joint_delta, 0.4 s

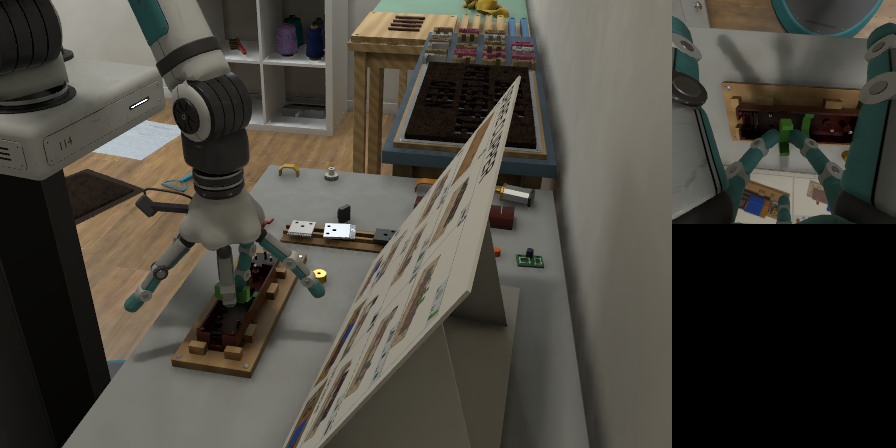R joints 19 26 123 0 31 -65, 469 -138 861, -1 0 -100, 68 73 -1, 153, tips 0 -123 125, 112 -36 129, 8 12 147, -69 95 129, -12 -4 146. Torso joints 670. Base. Camera 842 -751 1364, -30 81 -50, 94 34 0

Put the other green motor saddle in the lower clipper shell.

R533520470593551376497t500499499i500500500m497497498r500500500l503502498
